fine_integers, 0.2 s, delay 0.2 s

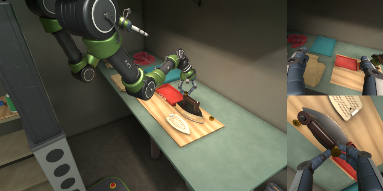R 649 -101 1042, -1 1 -100, -70 72 1, 16, tips 0 -17 145, 12 16 147, -12 16 146. L 549 223 1359, 82 0 -58, 0 -100 1, 126, tips 0 75 145, 12 -74 147, -12 -74 147. Base. Camera -109 -708 1646, 49 68 -55, 79 -61 -4
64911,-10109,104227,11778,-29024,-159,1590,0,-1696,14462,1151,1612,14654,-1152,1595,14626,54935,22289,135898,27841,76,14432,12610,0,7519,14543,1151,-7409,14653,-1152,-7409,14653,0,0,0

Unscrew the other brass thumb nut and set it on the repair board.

64994,-10070,104345,22517,-21851,-24,174,0,-1411,14365,1152,1400,14552,-1152,1376,14522,54982,22321,135880,27836,79,14447,12610,0,7519,14542,1152,-7410,14652,-1152,-7410,14652,14,3,1
